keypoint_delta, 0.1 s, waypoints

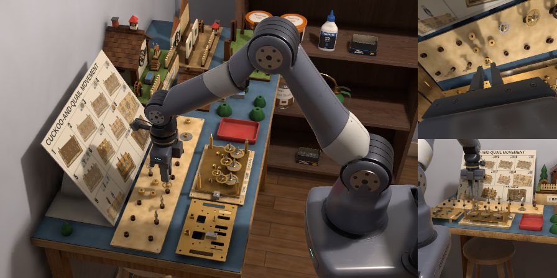R -108 1079 1104, 1 100 0, 21 0 98, 18. Camera 1160, 0 65 76, 100 0 0

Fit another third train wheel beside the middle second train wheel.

R499522500
